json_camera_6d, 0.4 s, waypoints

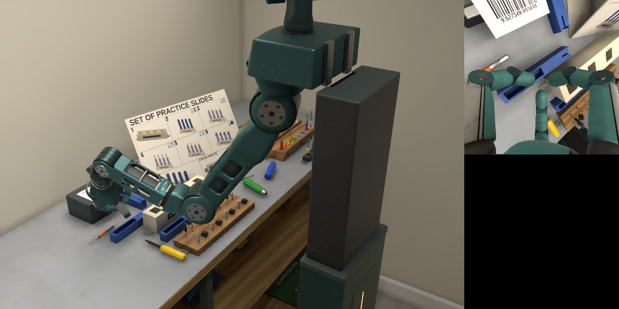R -324 160 1530, 28 53 80, 95 -26 -17, 22, tips 0 -19 137, 17 10 136, -17 10 136. Base. Camera 922, -2 -89 -46
{"arm": {"position": [-0.324, 0.160, 1.530], "rotation": [-0.118, -0.811, 0.573, 0.952, -0.255, -0.166], "gripper": 0.022, "thumb": [0.000, -0.019, 0.137], "index": [0.017, 0.010, 0.136], "middle": [-0.017, 0.010, 0.136]}, "base": [0.000, 0.000, 0.000]}

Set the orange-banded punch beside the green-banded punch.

{"arm": {"position": [-0.386, 0.191, 1.524], "rotation": [-0.044, -0.763, 0.645, 0.970, -0.186, -0.153], "gripper": 0.022, "thumb": [0.000, -0.019, 0.136], "index": [0.017, 0.010, 0.136], "middle": [-0.017, 0.010, 0.136]}, "base": [0.000, 0.000, 0.000]}
